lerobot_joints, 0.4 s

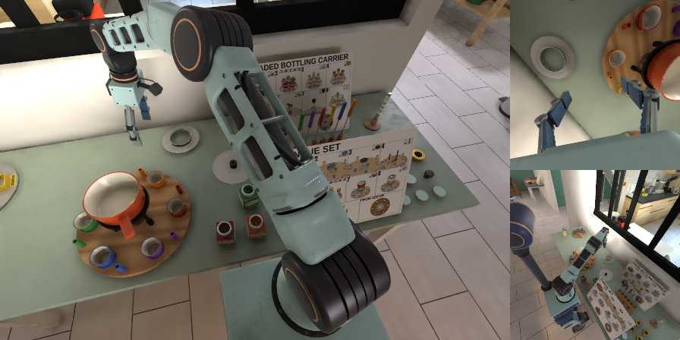R joints -15 58 27 58 -16 66 -43, 596 346 197, -3 15 -99, -98 18 6, 110. Torso joints 405. Base. Camera -11 118 750, 55 -13 -83, -23 -97 0
{"j1.pos": -15.3, "j2.pos": 57.7, "j3.pos": 27.1, "j4.pos": 57.6, "j5.pos": -15.8, "j6.pos": 66.0, "j7.pos": -43.0, "grip.pos": 80, "t1.pos": 405.2, "forward.pos": 0.0, "left.pos": 0.0, "turn_left.pos": 0.0}

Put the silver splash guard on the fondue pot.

{"j1.pos": -12.0, "j2.pos": 61.9, "j3.pos": 22.9, "j4.pos": 56.6, "j5.pos": -14.0, "j6.pos": 56.7, "j7.pos": -33.8, "grip.pos": 80, "t1.pos": 405.1, "forward.pos": 0.0, "left.pos": 0.1, "turn_left.pos": 0.0}
